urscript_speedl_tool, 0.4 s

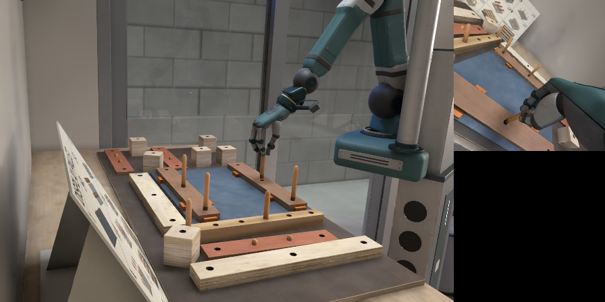R 124 283 1189, -3 100 3, -95 -2 -30, 2, tips 15 36 124, 24 52 125, 7 56 125. Base. Camera 414, 1 24 97, 100 -5 0

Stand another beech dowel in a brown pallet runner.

speedl(in_tool([0.002, -0.001, 0.008, -0.02, -0.04, -0.05]), a=5)
rq_move(254)
set_thumb([0.000, 0.000, 0.000])
set_index([0.000, 0.000, 0.000])
set_middle([0.000, 0.000, 0.000])
set_base([0.000, 0.000, 0.000])
